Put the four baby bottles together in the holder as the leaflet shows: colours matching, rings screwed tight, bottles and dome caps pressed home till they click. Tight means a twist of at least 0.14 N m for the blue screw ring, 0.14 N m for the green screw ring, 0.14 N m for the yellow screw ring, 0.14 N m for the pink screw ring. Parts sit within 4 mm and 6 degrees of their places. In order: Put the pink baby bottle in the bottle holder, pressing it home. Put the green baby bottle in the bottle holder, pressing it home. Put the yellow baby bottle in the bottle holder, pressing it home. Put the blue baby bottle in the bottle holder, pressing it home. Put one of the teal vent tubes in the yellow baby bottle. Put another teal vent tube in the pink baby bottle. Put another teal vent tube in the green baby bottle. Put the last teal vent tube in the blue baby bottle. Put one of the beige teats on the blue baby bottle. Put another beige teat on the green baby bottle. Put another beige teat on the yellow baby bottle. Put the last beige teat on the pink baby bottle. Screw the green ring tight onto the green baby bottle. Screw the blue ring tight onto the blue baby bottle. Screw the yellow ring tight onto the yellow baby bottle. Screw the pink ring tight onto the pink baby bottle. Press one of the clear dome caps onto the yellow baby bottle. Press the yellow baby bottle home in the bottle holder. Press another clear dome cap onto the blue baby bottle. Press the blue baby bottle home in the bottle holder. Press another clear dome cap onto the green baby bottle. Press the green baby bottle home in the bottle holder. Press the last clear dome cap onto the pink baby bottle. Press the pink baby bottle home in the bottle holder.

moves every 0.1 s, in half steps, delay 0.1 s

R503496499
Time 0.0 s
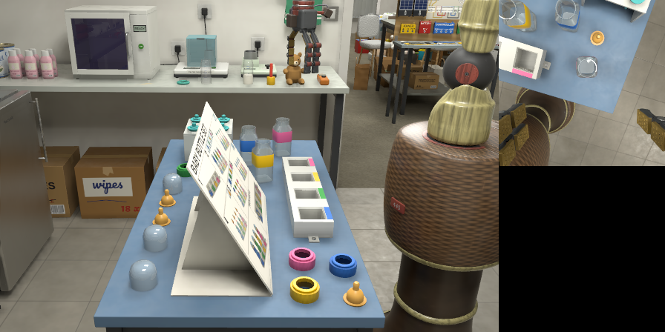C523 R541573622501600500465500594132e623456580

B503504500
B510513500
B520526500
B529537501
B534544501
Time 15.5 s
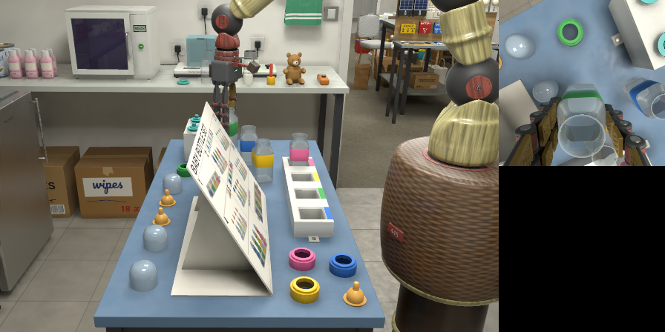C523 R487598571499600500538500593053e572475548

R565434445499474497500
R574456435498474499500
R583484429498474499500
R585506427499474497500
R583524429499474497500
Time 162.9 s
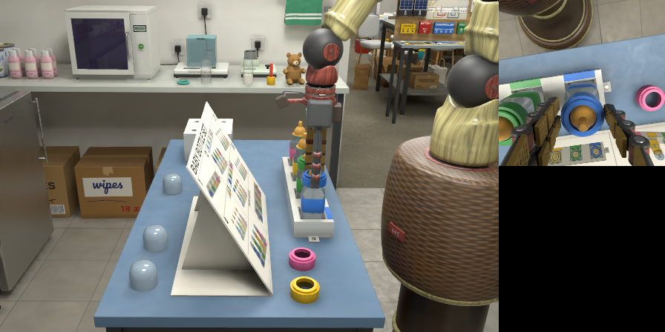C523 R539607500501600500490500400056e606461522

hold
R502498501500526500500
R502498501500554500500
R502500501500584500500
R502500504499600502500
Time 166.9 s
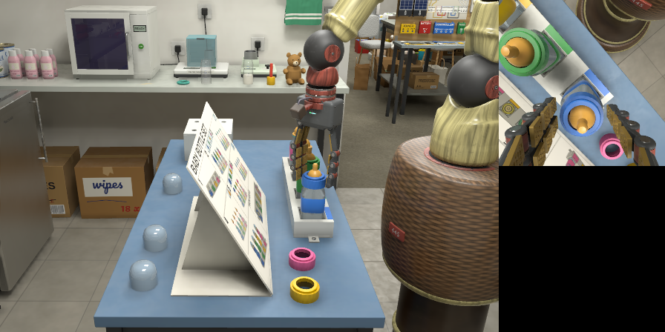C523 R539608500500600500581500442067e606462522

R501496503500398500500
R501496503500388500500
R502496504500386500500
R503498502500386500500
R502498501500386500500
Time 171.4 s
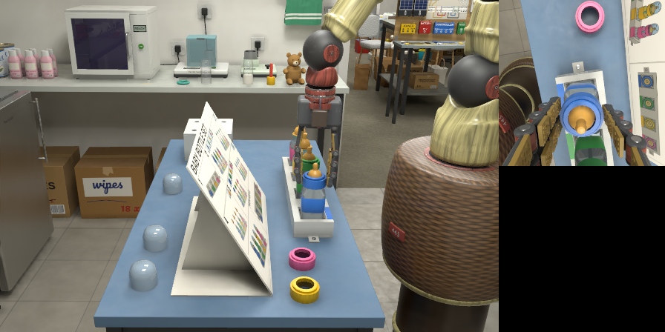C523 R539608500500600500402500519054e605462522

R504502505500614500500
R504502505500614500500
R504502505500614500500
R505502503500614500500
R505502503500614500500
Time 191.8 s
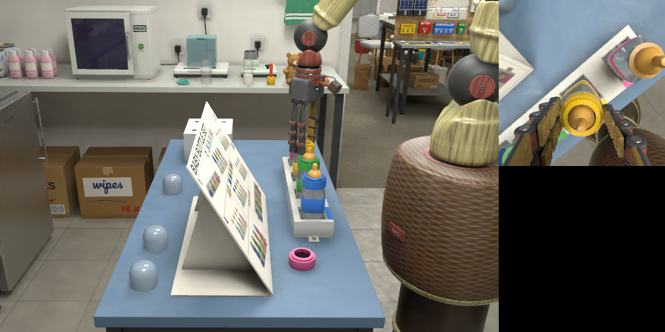C523 R539608553500600501568499573054e607461537

R503502499499612502500
R503502499499612502500
R503502499499610502500
R503502499499610502500
R503502499499610502500
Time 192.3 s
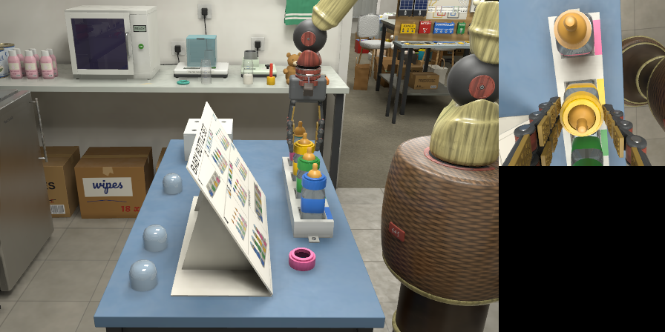C523 R539608552501600500599499487054e606461537

R503502499499606502513
R503502499499578502500
R503502499501546503500
R503502499501520503500
hold
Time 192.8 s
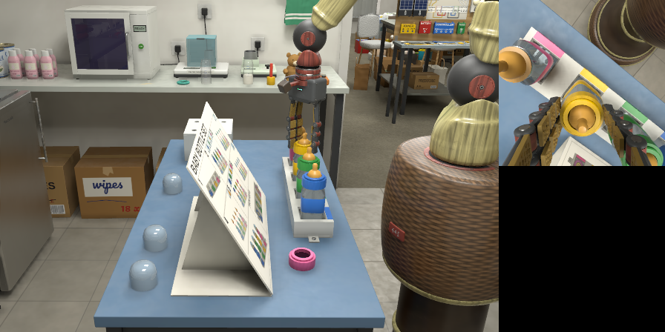C523 R539608552501600500564500423056e606461538

R503496499
R503494499500498500500
R503494499500486500500
R500494500500472500500
R501496498500454500500
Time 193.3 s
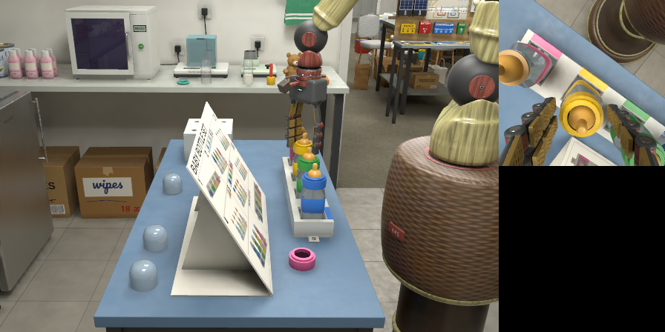C523 R539608552500600500564500423068e607461537

R503496499500440500500
R503498499500418500500
R502496501500400500500
R502498501500390500500
R502496501500388500500
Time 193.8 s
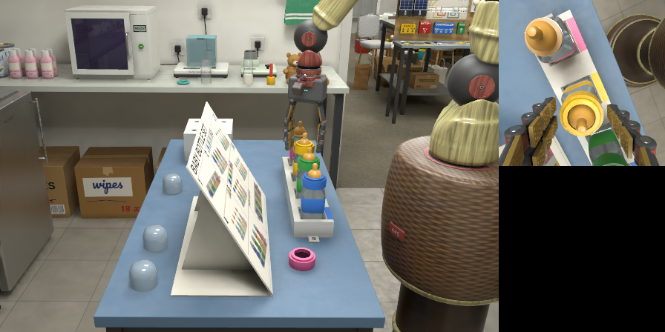C523 R538608552500600500596500472068e607461537

R503498499500388500500
R503496499502388501500
R503498499502388501500
R503496499500388500500
R503498499500388500500
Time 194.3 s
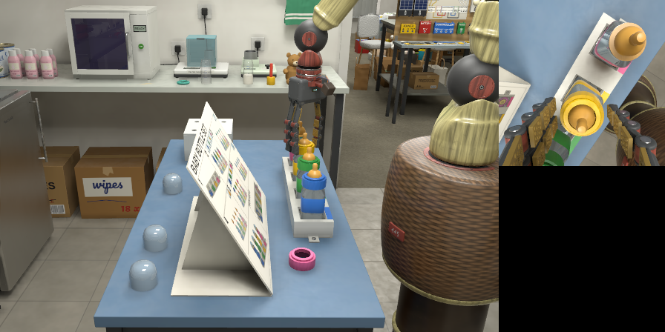C523 R538608552500600500577500564068e607461537

R502498501500388500500
R502498501502388501500
R502496501502390501500
R503496499500390500500
R503498499500388500500
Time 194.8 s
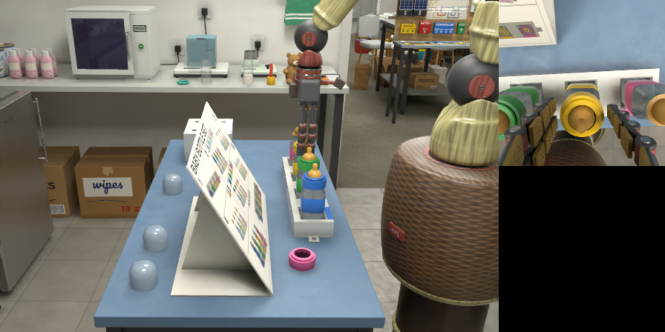C523 R538608552500600500491500600068e607461537

R503498499500388500500
R502498501502388501500
R502496501502388501500
R503496499502388501500
R503496499500388500500
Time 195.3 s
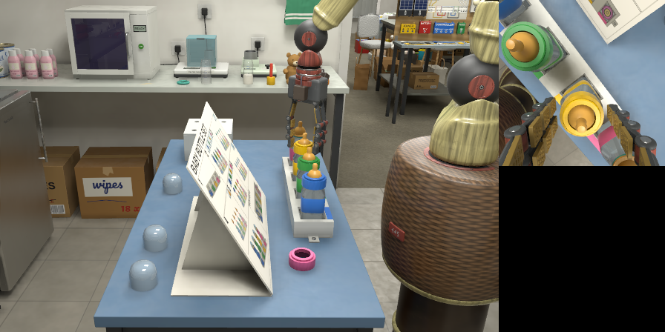C523 R538608553500600500413500549068e607461538

R503498499500388500500
R501498498500388500500
R501498498502388501500
R503496499502388501500
R503496499500394500474
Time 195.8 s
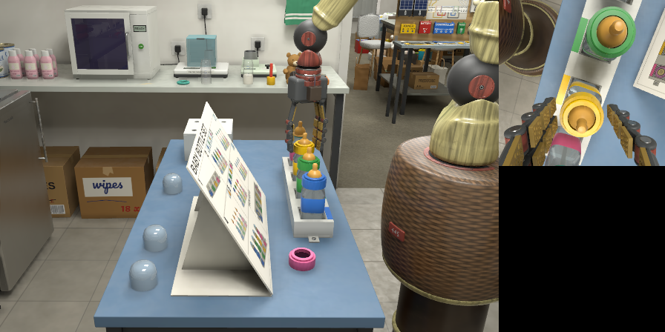C523 R538608552500600500411500455068e606461538

R503496499500422500500
R502498501500454500500
hold
R503498499500494500500
hold
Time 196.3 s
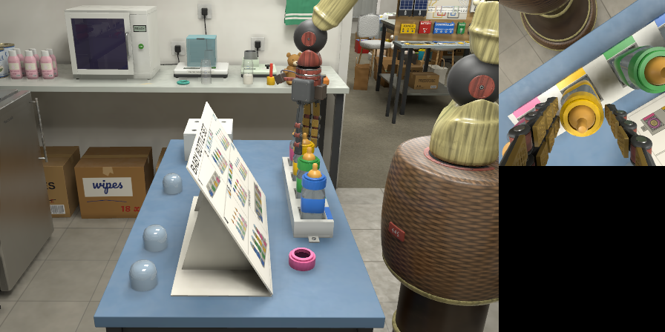C523 R539608552500600500450500413058e606461538

hold
R503498499500526500500
R503498499500554500500
R503500499500584500500
R503500499500602500500
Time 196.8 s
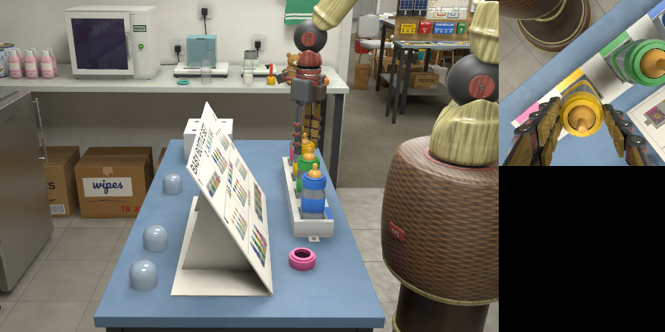C523 R539608552500600500437500423055e606461538

R503500499500610500500
R503502499500612500500
R503502499500614500500
R503502499500614500500
R503502499499614502500
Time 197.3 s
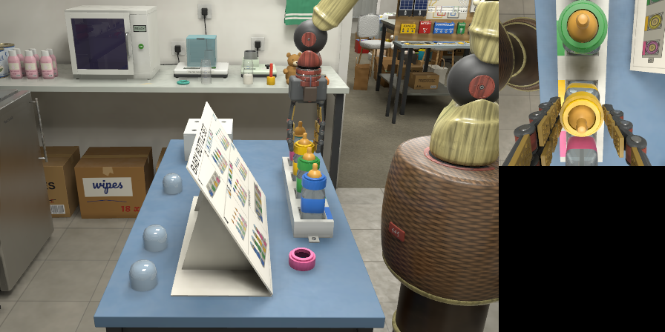C523 R538608552500600500400500504054e606461538

R503502499499614502500
R503502499499614502500
R503502499500612500500
R503502499499612502500
R503502499499614502500
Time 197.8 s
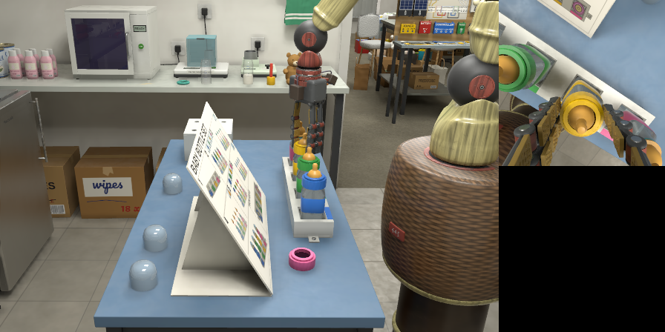C523 R538609552500600500448500586054e606461538

R503502499499614502500
R503502499498614499500
R503502499499612502500
R503502499499614502500
R503502499499614502500
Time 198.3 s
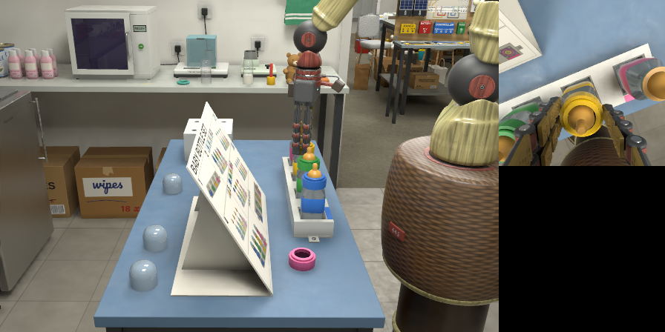C523 R538609553500600500542500591054e606461538

R503502499497614501500
R503502499499612502500
R503502499499608502500
R503500499499582502500
R503500499499550502500
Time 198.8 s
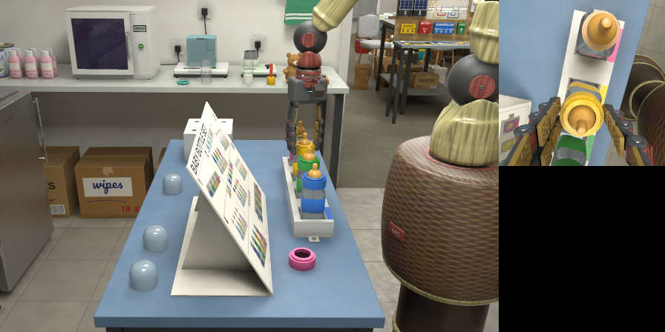C523 R538609552500600501598499518055e606462538

R502500501500524500500
hold
R503500499
hold
hold
R503500499500504500513
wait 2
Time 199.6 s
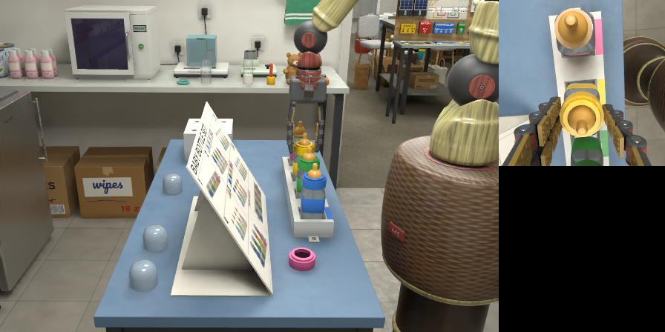C523 R538609552500600500600500497054e606461538

hold
hold
hold
hold
hold
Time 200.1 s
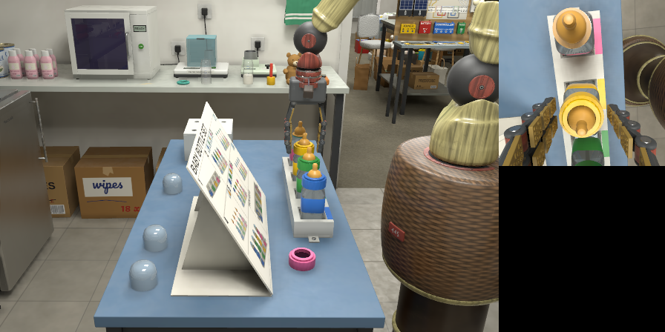C523 R539609552500600500600500495068e606462538

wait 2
R503476499
R501456498500500500510
R502438494499498502500
R501438484500494500500
R498444454500482500500
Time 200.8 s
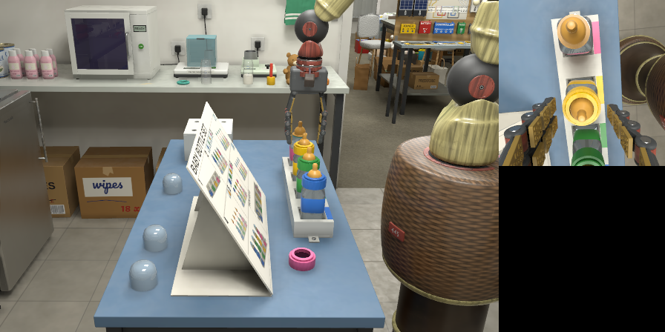C523 R539601552500600500600500496068e611459536

R494454425500470500500
R493468405498462499500
R493474398498460499500
R493482395498460499500
R493484395498460499500
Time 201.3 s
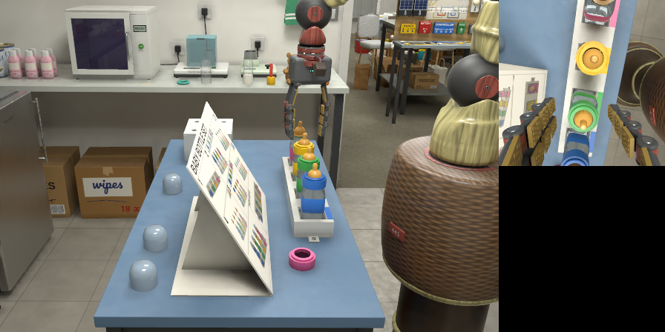C523 R537592532500600501597500523073e618457532

R493488395498460499500
R493488395497460501500
R493490395497460501500
R493492395497460501500
R491496394497460501500
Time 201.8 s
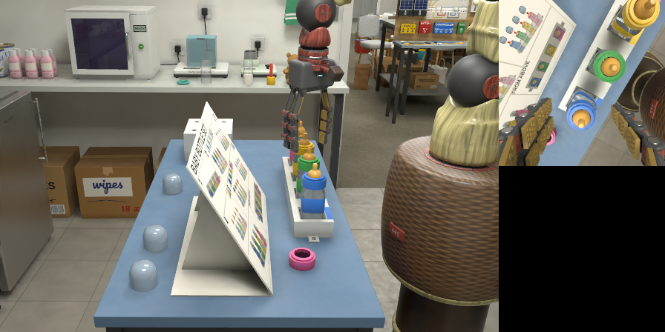C523 R534589505500600502584499555078e616457526

R491502397496460499500
R490514398496460499500
R491524401497460501500
R492542407498460499500
R493556415497460501500
